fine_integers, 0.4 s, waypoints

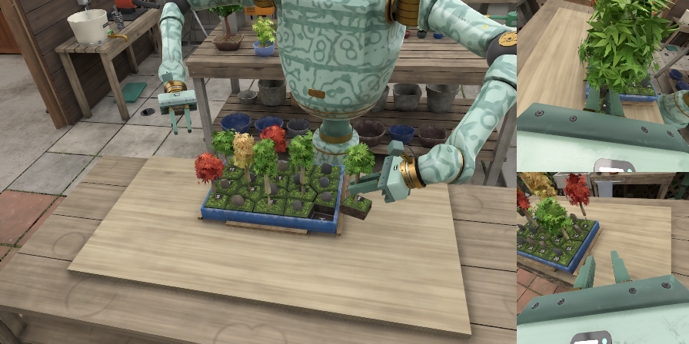R 507 -252 157, 60 64 -48, 75 -65 7, 30. L 502 300 160, 21 -85 -48, -97 -24 -1, 12. Base. Camera 1193 585 794, -61 -50 -62, -58 81 -9
50653,-25206,15715,-21791,-10507,-13448,2965,50176,30033,16037,17800,-14061,10619,1164,0,0,0

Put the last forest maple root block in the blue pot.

50688,-25260,15673,-21796,-10500,-13443,2965,52766,24444,19478,19931,-12004,12033,935,4,-1,-1
